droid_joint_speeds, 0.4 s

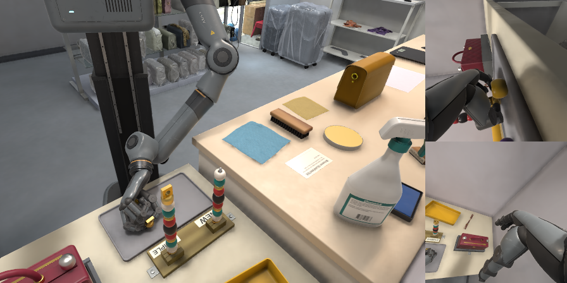R joints 77 64 -36 101 -109 98 -134, 549 -130 551, 0 0 -100, 100 0 0, 96, tips 17 -13 122, 29 106 123, 6 107 125, -18 107 121. L joints 35 29 -94 72 -45 -59 65, 550 64 16, 70 47 -54, -62 77 -13, 8, tips 17 -29 108, 25 -61 109, 6 -45 63, -14 -43 56. Torso joints 793. Base. Camera 977 97 606, -76 22 -61, 24 97 4

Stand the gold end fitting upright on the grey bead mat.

[0.00, 0.00, 0.00, 0.00, 0.00, 0.00, 0.00, 0.00, 0.000, 0.000, 0.000, 0.000, 0.000, 0.000, 0.000, 0.000, 0.000, 0.000, 0.000, 0.000, 0.00, -0.01, 0.00, -0.01, 0.00, 0.00, 0.01, 0.88, -0.004, 0.021, 0.004, 0.003, -0.019, 0.008, 0.000, 0.000, 0.000, 0.000, 0.000, 0.000, 0.000, 0.000, 0.000, 0.000]
